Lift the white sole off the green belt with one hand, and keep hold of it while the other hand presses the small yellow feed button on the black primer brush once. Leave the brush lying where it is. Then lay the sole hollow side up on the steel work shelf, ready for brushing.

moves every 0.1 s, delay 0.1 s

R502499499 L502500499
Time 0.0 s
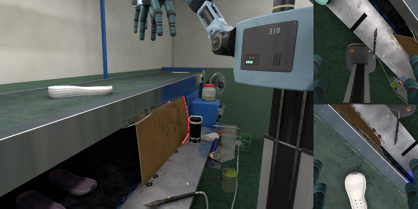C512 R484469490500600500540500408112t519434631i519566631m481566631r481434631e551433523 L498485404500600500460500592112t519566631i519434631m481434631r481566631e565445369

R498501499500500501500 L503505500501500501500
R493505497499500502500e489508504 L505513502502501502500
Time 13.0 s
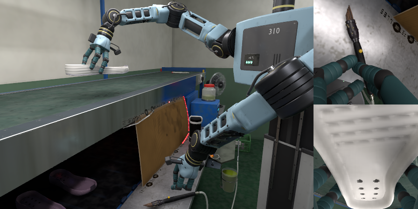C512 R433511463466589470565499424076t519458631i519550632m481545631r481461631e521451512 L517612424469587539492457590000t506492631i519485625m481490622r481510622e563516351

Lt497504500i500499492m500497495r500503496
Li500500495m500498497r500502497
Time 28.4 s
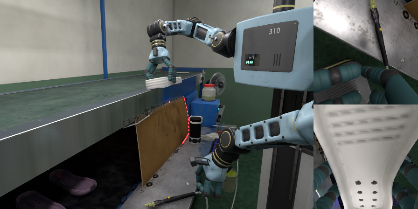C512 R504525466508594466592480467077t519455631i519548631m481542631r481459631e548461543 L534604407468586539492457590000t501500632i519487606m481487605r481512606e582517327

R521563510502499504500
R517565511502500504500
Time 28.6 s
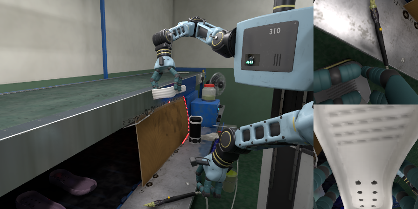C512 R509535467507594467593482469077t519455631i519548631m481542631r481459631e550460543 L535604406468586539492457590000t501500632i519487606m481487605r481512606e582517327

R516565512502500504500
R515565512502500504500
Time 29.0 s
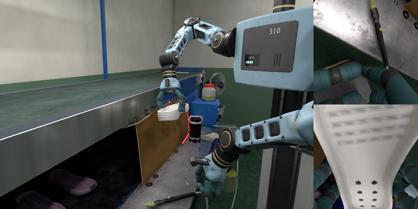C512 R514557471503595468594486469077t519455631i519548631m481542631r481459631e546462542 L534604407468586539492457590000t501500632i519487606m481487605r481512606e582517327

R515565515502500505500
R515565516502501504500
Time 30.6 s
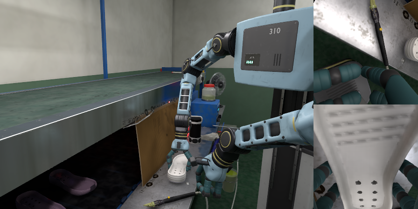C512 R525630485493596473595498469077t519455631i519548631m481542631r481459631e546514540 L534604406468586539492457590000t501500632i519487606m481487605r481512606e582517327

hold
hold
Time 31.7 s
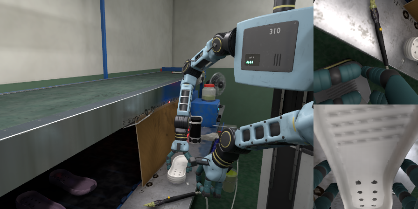C512 R525631485492596473595499469094t518446631i519557632m481550631r481451632e547515540 L534604407468586539492457590000t501500632i519487606m481487605r481512606e582517327

hold
Rm500501500
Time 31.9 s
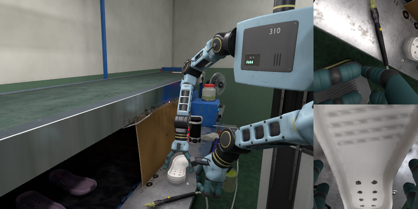C512 R525631485493596473595499469112t518434631i519566631m481565631r481436631e547515540 L534604407468586539492457590000t501500632i519487606m481487605r481512606e582517327

R501498499
R501490499
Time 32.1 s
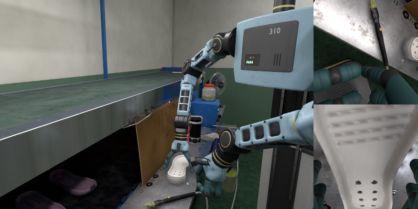C512 R525631485493596473595499469112t518433631i519566631m481566630r481434631e547515540 L534604407468586539492457590000t501500632i519487606m481487605r481512606e582517327

R502479499
R506462499
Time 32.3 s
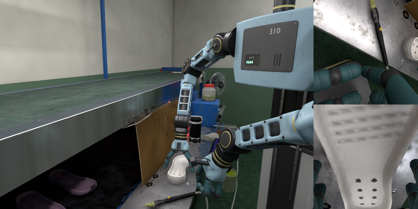C512 R525629485492596473595499469112t518433631i519566631m481566630r481434631e546514540 L534604407468586539492457590000t501500632i519487606m481487605r481512606e582517327

R511449497
R516443494
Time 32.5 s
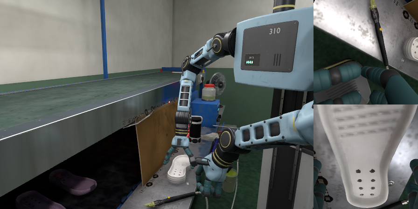C512 R526623485492596473595499469112t518433631i519566631m481566631r481434631e546510542 L534604407468586539492457590000t501500632i519487606m481487605r481512606e582517327

R519445492
R517457493
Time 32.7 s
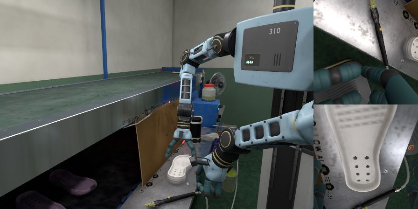C512 R528613484492596473595499469112t518433631i519567631m481566631r481434631e544502544 L534604407468586539492457590000t501500632i519487606m481487605r481512606e582517327

R513470495
R508483497
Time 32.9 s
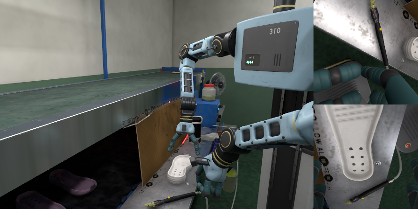C512 R531606483492596473595499469112t518433631i519567631m481566631r481434631e543494544 L534604406468586539492457590000t501500632i519487606m481487605r481512606e582517327

hold
hold
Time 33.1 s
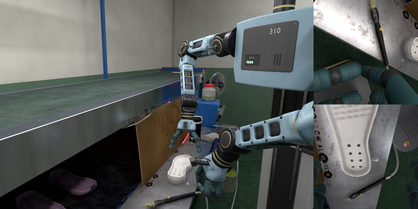C512 R532603482492596473595499469112t518433631i519567631m481566631r481434631e542491544 L534604406468586539492457590000t501500632i519487606m481487605r481512606e582517327

hold
hold
hold
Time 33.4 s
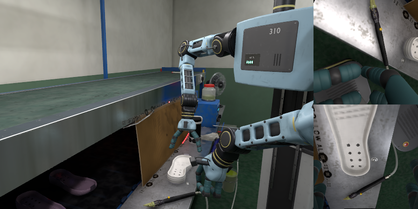C512 R532603482493596473595499469112t518433631i519567631m481566631r481434631e542490544 L534604407468586539492457590000t501500632i519487606m481487605r481512606e582517327

hold
R500500500
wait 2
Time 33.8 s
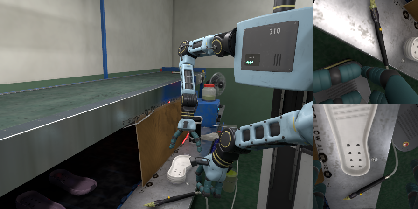C512 R532603482493596473595499469112t518433631i519567631m481566631r481434631e542490544 L534604407468586539492457590000t501500632i519487606m481487605r481512606e582517327

R501500499
hold
hold
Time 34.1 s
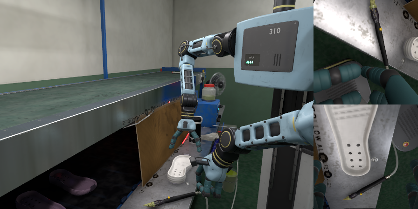C512 R532603482493596473595499469112t518433631i519567631m481566631r481434631e542491544 L534604407468586539492457590000t501500632i519487606m481487605r481512606e582517327

hold
hold
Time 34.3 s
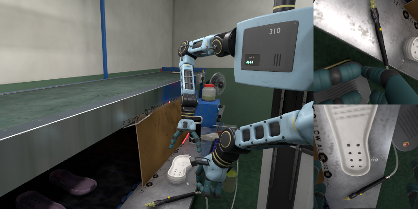C512 R532603482493596473595499469112t518433631i519567631m481566631r481434631e542491544 L534604407468586539492457590000t501500632i519487606m481487605r481512606e582517327

hold
hold
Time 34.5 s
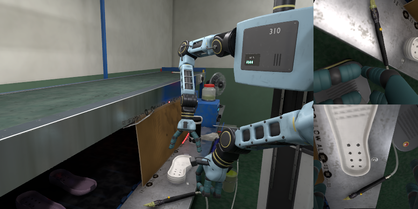C512 R532603482493596473595499469112t518433631i519567631m481566631r481434631e542491544 L534604407468586539492457590000t501500632i519487606m481487605r481512606e582517327

hold
hold
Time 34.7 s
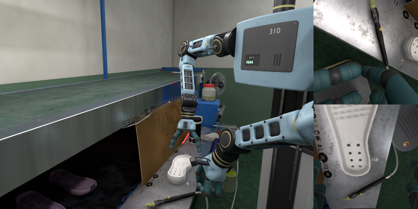C512 R532603482493596473595499469112t518433631i519567631m481566631r481434631e542491544 L534604407468586539492457590000t501500632i519487606m481487605r481512606e582517327

hold
hold
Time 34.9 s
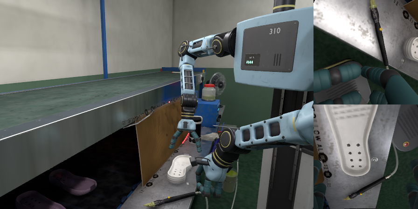C512 R532603482493596473595499469112t518433631i519567631m481566631r481434631e542491544 L534604407468586539492457590000t501500632i519487606m481487605r481512606e582517327

done
